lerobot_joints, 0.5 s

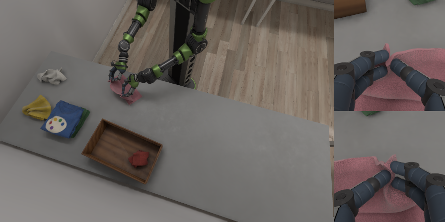R joints -18 -13 90 56 -27 51, 531 -74 866, 81 -5 -59, -6 -100 0, 0, tips 0 -6 145, 12 9 147, -12 9 146. L joints -13 -11 88 62 -37 40, 541 72 865, 80 -5 -59, -7 -100 0, 1, tips 0 9 146, 12 -9 148, -12 -9 147. Torso joints 744. Base. Camera 651 619 1835, -23 -25 -94, -74 68 1
{"right_j1.pos": -18.0, "right_j2.pos": -12.6, "right_j3.pos": 89.5, "right_j4.pos": 55.8, "right_j5.pos": -26.8, "right_j6.pos": 50.9, "right_grip.pos": 0, "right_thumb_x.pos": 0.0, "right_thumb_y.pos": -6.4, "right_thumb_z.pos": 144.8, "right_index_x.pos": 11.5, "right_index_y.pos": 8.9, "right_index_z.pos": 146.6, "right_middle_x.pos": -11.5, "right_middle_y.pos": 8.8, "right_middle_z.pos": 146.0, "left_j1.pos": -13.2, "left_j2.pos": -10.7, "left_j3.pos": 87.9, "left_j4.pos": 62.0, "left_j5.pos": -37.2, "left_j6.pos": 40.4, "left_grip.pos": 1, "left_thumb_x.pos": 0.0, "left_thumb_y.pos": 9.1, "left_thumb_z.pos": 145.8, "left_index_x.pos": 11.5, "left_index_y.pos": -9.1, "left_index_z.pos": 147.6, "left_middle_x.pos": -11.5, "left_middle_y.pos": -9.5, "left_middle_z.pos": 146.8, "t1.pos": 743.7, "forward.pos": 0.0, "left.pos": 0.0, "turn_left.pos": 0.0}

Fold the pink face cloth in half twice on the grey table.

{"right_j1.pos": -12.8, "right_j2.pos": -2.4, "right_j3.pos": 86.7, "right_j4.pos": 43.4, "right_j5.pos": -43.9, "right_j6.pos": 69.6, "right_grip.pos": 0, "right_thumb_x.pos": 0.0, "right_thumb_y.pos": 19.0, "right_thumb_z.pos": 129.3, "right_index_x.pos": 11.5, "right_index_y.pos": -11.5, "right_index_z.pos": 136.5, "right_middle_x.pos": -11.5, "right_middle_y.pos": -10.2, "right_middle_z.pos": 136.6, "left_j1.pos": -11.0, "left_j2.pos": 0.2, "left_j3.pos": 83.9, "left_j4.pos": 48.2, "left_j5.pos": -50.1, "left_j6.pos": 60.9, "left_grip.pos": 0, "left_thumb_x.pos": 0.0, "left_thumb_y.pos": -18.4, "left_thumb_z.pos": 129.3, "left_index_x.pos": 11.5, "left_index_y.pos": 14.9, "left_index_z.pos": 135.7, "left_middle_x.pos": -11.5, "left_middle_y.pos": 13.1, "left_middle_z.pos": 135.8, "t1.pos": 743.7, "forward.pos": -0.1, "left.pos": 0.0, "turn_left.pos": 0.0}
